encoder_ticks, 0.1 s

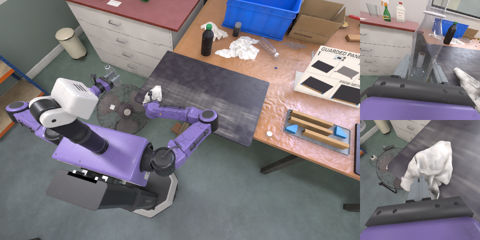R joints 82 35 72 120 8 61 60, 484 22 856, 61 43 -66, 58 -81 0, 3. L joints 85 85 69 124 -50 30 115, 568 284 963, 94 -31 -14, -31 -95 0, 50. Torso joints 720. Base. Camera -50 -372 1823, 42 15 -90, 26 -96 -4
2986,2444,2871,3411,2137,2741,2731,3,3019,3012,2829,3454,1481,2395,3353,50,720,0,0,2048

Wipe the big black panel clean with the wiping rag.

3015,2641,2824,3515,2179,2670,2685,0,3020,3011,2829,3453,1486,2395,3349,44,719,0,0,2048
